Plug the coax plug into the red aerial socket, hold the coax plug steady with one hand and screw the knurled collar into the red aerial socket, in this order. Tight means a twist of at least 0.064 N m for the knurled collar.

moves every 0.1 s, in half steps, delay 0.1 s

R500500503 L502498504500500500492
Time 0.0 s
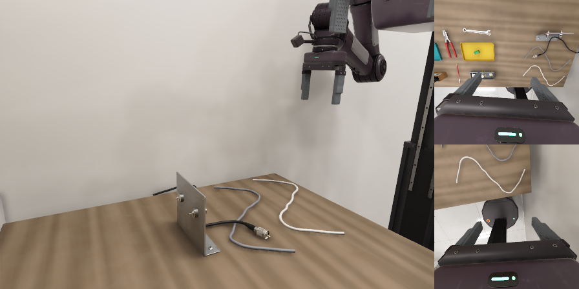C515 R572521448500600500460500592110e633497507 L546489332500600500460500592110e619400333

R491504495498498503500 L493502512503498505500
R474508485494494508494 L480510525507496513473
R446518468489486514500 L463520547513492525500
R420526450483480522492 L443528570520488536463
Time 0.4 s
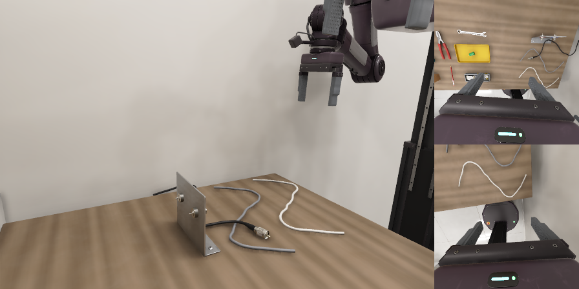C515 R566524444494600496455501589104e630499506 L542491338490599506457490590086e621403330

R405532443482476524500 L432532581524486544500e525550471
R399534444482474524494 L428532586526484548475e521554476
R398536448484472523500 L429528584527484547500
R399538457490470520493 L434524581524486544491
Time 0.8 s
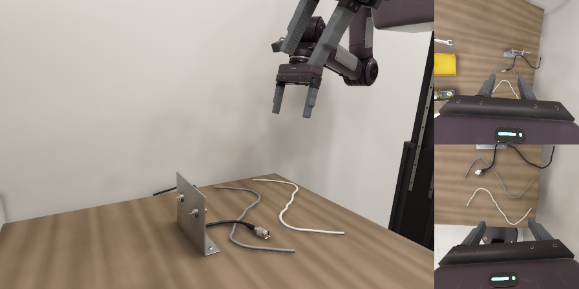C515 R544531432480596481438503578094e621501500 L526499355457588521456460580046e626414324

R397540466496468515500 L447518565520488536500
R398542471499464512491 L466512544513492525500
R398544474501458508500 L483504525508496516500
R402544476505454504491 L496500512
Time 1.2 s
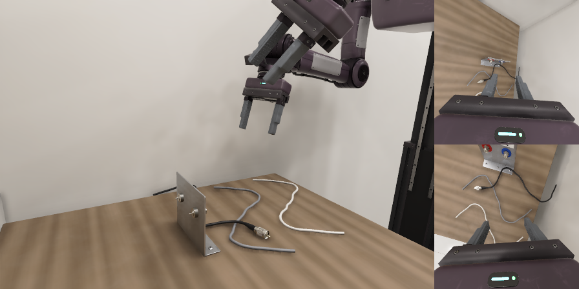C515 R521541425479594474419497558078e606501488 L518502365440575526460443572040e627423323

R411538474503450500500
R428530469501446496492
R451516465499444492500
R472502458495444491493
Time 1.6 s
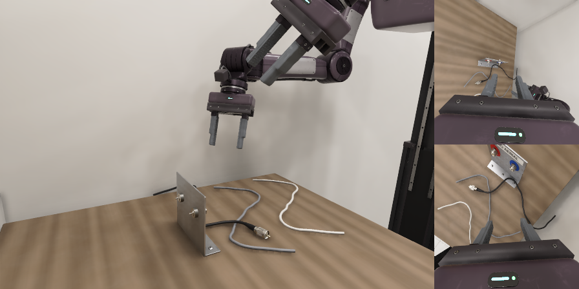C515 R505548418493595470402500522061e586495476 L517502365439575526461443572040e627423323

R490490451492446491500
R505480448489446491493 L503498502
R517470445486446492500
R527462443483448492494
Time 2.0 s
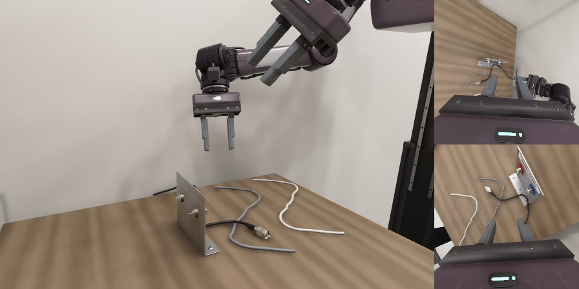C515 R504545406514592464402507480047e571484467 L518502365439575526461443572040e627423323

R536454444482448494500
R543448445479448494495
R547444446479450494500
R548442451480452497500
